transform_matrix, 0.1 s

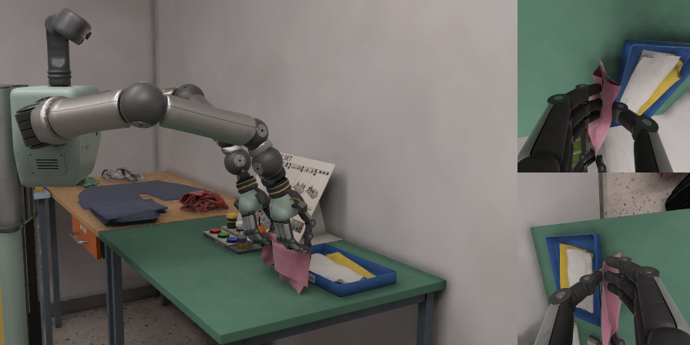R 728 -298 136, 41 7 -91, -79 -47 -39, 0, tips 0 -10 145, 23 12 147, 0 7 144, -23 12 147. L 648 -132 102, 36 -16 -92, 83 50 24, 1, tips 0 10 144, 23 -12 146, 0 -8 144, -23 -12 147. Base. Camera 546 -1745 566, 5 98 -17, 100 -5 0
right matrix: 0.452 -0.793 0.408 0.728 -0.882 -0.467 0.069 -0.298 0.136 -0.391 -0.910 0.136; gripper: 0.000; thumb: 0.000 -0.010 0.145; index: 0.023 0.012 0.147; middle: 0.000 0.007 0.144; ring: -0.023 0.012 0.147
left matrix: -0.419 0.832 0.364 0.648 0.851 0.499 -0.161 -0.132 -0.316 0.242 -0.917 0.102; gripper: 0.001; thumb: 0.000 0.010 0.144; index: 0.023 -0.012 0.146; middle: 0.000 -0.008 0.144; ring: -0.023 -0.012 0.147
base: 0.000 0.000 0.000

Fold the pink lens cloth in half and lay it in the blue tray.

right matrix: 0.447 -0.779 0.440 0.748 -0.882 -0.466 0.071 -0.291 0.150 -0.419 -0.895 0.135; thumb: 0.000 -0.005 0.142; middle: 0.000 -0.003 0.139
left matrix: -0.414 0.828 0.377 0.668 0.848 0.502 -0.171 -0.123 -0.331 0.248 -0.910 0.100; gripper: 0.000; thumb: 0.000 0.004 0.142; middle: 0.000 0.002 0.139; ring: -0.023 -0.011 0.147
